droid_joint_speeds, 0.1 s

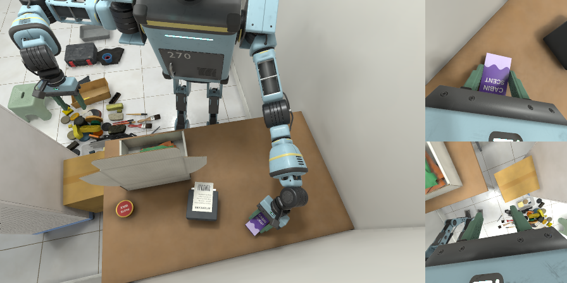R joints 111 96 -89 128 88 -83 22, 347 -443 209, 19 3 -98, 17 -98 0, 60. L joints 77 18 -15 26 53 -67 -64, 706 328 28, 40 -42 -82, -72 -69 0, 54. Torso joints 473. Base. Camera 774 115 901, -43 0 -90, -8 100 4

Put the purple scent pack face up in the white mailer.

[0.00, -0.01, 0.00, 0.01, 0.00, -0.01, 0.01, 0.45, -0.16, 0.12, 0.02, 0.49, 0.00, -0.22, 0.23, 0.54, 0.000, 0.000, 0.000, 0.00]
